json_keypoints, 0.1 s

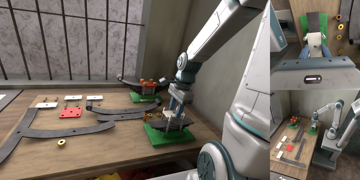R 373 -70 142, 0 0 -100, 100 1 0, 44. Base. Camera -32 256 462, 86 -27 -44, -25 -96 11
{"arm": {"points": [373.8, -69.8, 262.1, 341.5, -69.9, 142.2, 405.3, -69.1, 142.0]}, "base": [0.0, 0.0, 0.000]}

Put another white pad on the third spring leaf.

{"arm": {"points": [374.5, -69.8, 243.0, 344.4, -70.0, 123.1, 404.3, -69.2, 123.0]}}
